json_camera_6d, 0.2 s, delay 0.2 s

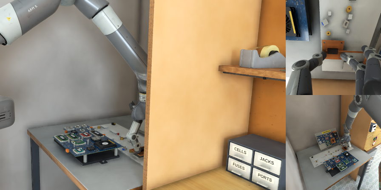R 9 192 1096, -4 98 18, 81 -8 58, 44, tips 0 -34 176, 30 95 176, 0 33 178, -30 95 176. Base. Camera 437, 4 -98 -18
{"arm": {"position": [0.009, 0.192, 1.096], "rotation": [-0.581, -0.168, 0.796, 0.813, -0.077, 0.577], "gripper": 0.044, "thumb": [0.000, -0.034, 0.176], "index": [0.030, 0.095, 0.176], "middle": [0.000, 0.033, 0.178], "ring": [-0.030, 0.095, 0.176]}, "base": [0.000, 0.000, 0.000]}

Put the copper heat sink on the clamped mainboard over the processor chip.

{"arm": {"position": [-0.059, 0.144, 1.090], "rotation": [-0.581, -0.168, 0.796, 0.813, -0.078, 0.577], "gripper": 0.029, "thumb": [0.000, -0.005, 0.165], "index": [0.030, 0.094, 0.176], "middle": [0.000, -0.010, 0.159], "ring": [-0.030, 0.095, 0.176]}, "base": [0.000, 0.000, 0.000]}
